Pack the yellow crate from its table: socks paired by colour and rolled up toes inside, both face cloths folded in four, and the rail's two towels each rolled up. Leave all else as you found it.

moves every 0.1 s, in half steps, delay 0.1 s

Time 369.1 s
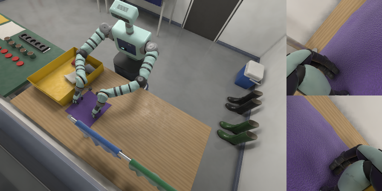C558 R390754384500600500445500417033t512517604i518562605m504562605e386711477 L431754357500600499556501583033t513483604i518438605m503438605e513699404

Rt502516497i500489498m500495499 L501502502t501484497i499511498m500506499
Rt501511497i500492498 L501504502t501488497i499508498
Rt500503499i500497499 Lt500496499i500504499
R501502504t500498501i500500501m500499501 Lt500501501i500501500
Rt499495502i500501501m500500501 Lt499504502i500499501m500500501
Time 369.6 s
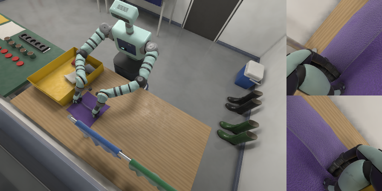C558 R390755384500600500445500417013t514530602i518554604m504556604e386711477 L431755357500600499556501583012t514470602i517447604m503444604e513699404

Rt499495502i500502501 Lt499505502i500498501
R501504502i500501501
L502504501
Rt500497501i500502501 Lt500504501
Rt500496501m500499501 Li500498501
Lt500505501m500500501
Rt500499501i500500501 Lt500502501i500499501m500501501
Lt500500501m500499500
Rt500507498i500496499m500498499 L502504501t500493498i500503499m500502499
R501504504t501514496i500491497m500495499 Lt501487496i500508498m500504499
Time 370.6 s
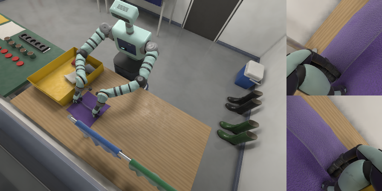C558 R390755384500600500445500417016t513526604i518553605m504556605e386711476 L431755357500600499556501583016t513474604i517447605m503444605e513699404

Rt501514495i500490496m500494498 L502502501t501486495i500509497m500505499
Ri500493498m500496499 Lt501490497i500506498
Rt501508497i499494498 L502502501i500506499
Li500506498m500502500
R501502502t501508497i500493498m500498500 Lt501492497
R501504502t501509497i500493498 Lt501491497i499507498m500503500
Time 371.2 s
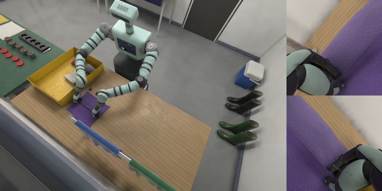C558 R390755384500600500445500417003t513534602i518548604m504550603e386711477 L431755357500600499556501583004t514466602i518451604m503449604e513699404

hold
Ri500493498m500498500
Ri500492498 L504504501t501490496i500508497
Lm501503499
R502506501t501510496i499492497m500498499
Ri499492497m500497499
Rt501511496
R501504502 L502504501
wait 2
R501500502 L502500501
R501494502 L502494501
R501486502 L502486501502500499500
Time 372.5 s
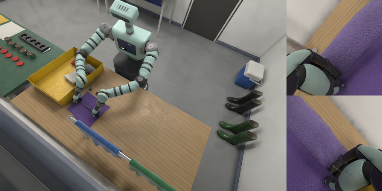C558 R390755384500600500445500417002t513534603i517548604m504549604e386711477 L431755357500600499556501583003t514466602i518451604m504450604e513699404

R501478504i500491497 L503478503
R503472503 L504470505
R503468503 L504468505
R501466504498500501500 L503468503
R502466506497500503500t501512496 L503466503498500501500
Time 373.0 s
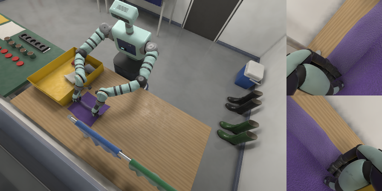C558 R390749384500600500445500417002t514534603i518548605m504548604e385709476 L431749357500600500556500583002t513465602i518451604m504450604e514697403

R504464507497500503500 L504464507495500504500
R507462509495500504500 L507462510495500504500
R507460510495500504500i499490496m500497499 L510460512495500504500
R508458512495500504500 L508458514497500503500t501491497
R511456516497500503500 L510456514497500503500
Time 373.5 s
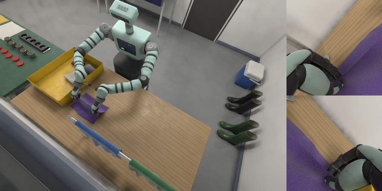C558 R391739385497600496445494417001t514534603i518548605m504548604e381706478 L432739358497600496555505583002t513465602i518451604m504450604e519692401

R511454518497500503500 L511454516495500504500
R511452518495500504500t501512495 L513452517495500504500
R512452520495500504500 L514450519496500501500t501491496
R512454520 L512452520496500501500
R511456518496500501500e492480500 L511456518497500503500i499508497e513476496
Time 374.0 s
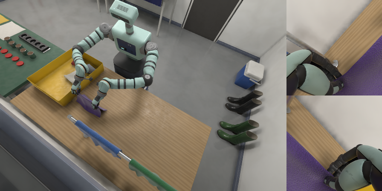C558 R394727390494599491445489417001t514534603i518548605m504548604e378702480 L435726363494599491555510583002t513465602i518451604m504450604e525686399

R510464514 L510464514497500503500
R508472512499500502500 L508472512
R504482507 L506484507
R503492503
hold
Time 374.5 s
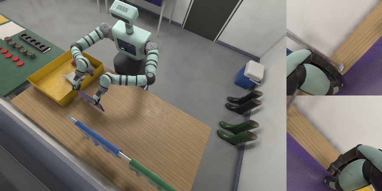C558 R396720392492599489445486418001t514534603i518548605m504548604e377699480 L437720365493599489555513582002t513465602i517451604m504450604e527682399

hold
hold
hold
hold
hold
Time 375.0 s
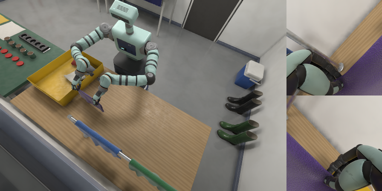C558 R396720392492599489445487417001t514534603i518548605m504548604e377699480 L437720365493599489555513582002t513465602i517451604m504450604e527682399

hold
hold
hold
hold
hold
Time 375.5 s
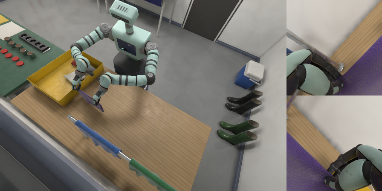C558 R396720392492599489445487417001t514534603i518548605m504548604e377699480 L437720365493599489555513582002t513465602i517451604m504450604e527682399

hold
hold
hold
hold
hold
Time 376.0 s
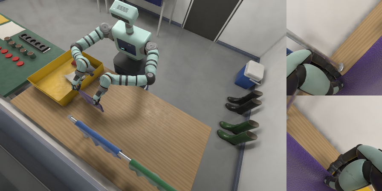C558 R396720392492599489445487417001t514534603i518548605m504548604e377699480 L437720365493599489555513582002t513465602i517451604m504450604e527682399

hold
hold
hold
hold
hold
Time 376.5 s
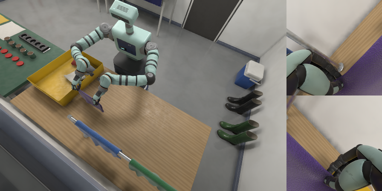C558 R396720392492599489445487417001t514534603i518548605m504548604e377699480 L437720365493599489555513582002t513465602i517451604m504450604e527682399

hold
hold
R513496501496500501500 L513496501497498503500
R524496497493498504500 L527496499493498504500
R533498493491498507500 L537498498491498507500
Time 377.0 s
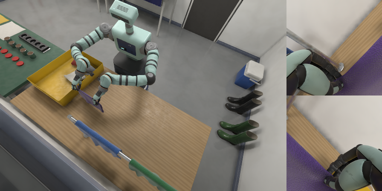C558 R397720392492599487445485418001t514534603i518548605m504548604e378700480 L438720365492599487554515583002t513465602i517451604m504450604e531683398

R540500493490498507500 L541500497490498507500
R541500497488498508500 L543500498488498508500
R539502499488496508500 L540502503488498508500
R532502503488496508500 L533502507488496508500
R526504509488498508500 L528504511488496508500
